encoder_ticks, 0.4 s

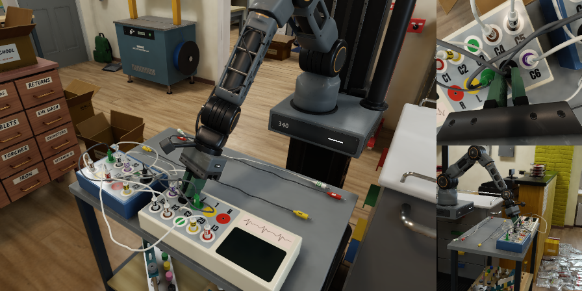R joints 7 42 101 -24 9 29, 609 -84 916, 46 -12 -88, -24 -97 1, 11. Torso joints 557. Base. Camera 1004 283 1372, -69 -50 -53, -59 81 1
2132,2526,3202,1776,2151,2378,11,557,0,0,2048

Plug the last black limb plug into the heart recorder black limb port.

2133,2525,3205,1761,2143,2393,21,558,0,0,2048
